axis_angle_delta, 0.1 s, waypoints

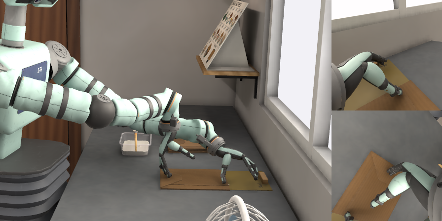R 535 117 50, 67 -5 -74, -74 5 -67, 81, tips 13 -11 103, 18 89 104, 3 89 105. L 720 114 24, 24 -56 -80, -97 -13 -20, 81, tips 13 8 103, 18 -89 104, 3 -90 105. Base. Camera 751 -1492 606, -16 96 -23, 99 17 3

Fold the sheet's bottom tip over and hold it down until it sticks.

right position: 0.0 0.0 -0.2; rotation: 0.04 -0.95 0.30 0.2; thumb: 0.0 0.0 0.0; index: 0.0 0.0 0.0; middle: -0.1 1.1 -0.2
left position: 0.1 -0.1 -0.3; rotation: 0.43 -0.41 -0.80 0.2; thumb: -0.5 -0.3 0.1; index: 0.0 0.0 0.0; middle: 0.0 0.0 0.0
base: 0.0 0.0 0.0
